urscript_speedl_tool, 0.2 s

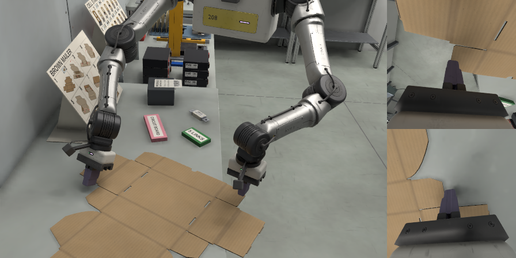R -268 734 854, -25 88 -40, -85 0 53, 0. L 181 718 826, 0 100 0, -85 0 53, 0. Base. Camera 762, 3 53 85, 100 -5 0

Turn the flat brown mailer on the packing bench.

speedl(in_tool([-0.016, -0.002, 0.027, 0.00, 0.00, 0.00]), a=5) # right
rq_move(254) # right
speedl(in_tool([0.027, -0.073, 0.099, -0.01, -0.01, 0.17]), a=5) # left
rq_move(254) # left
set_base([0.000, 0.000, 0.00])
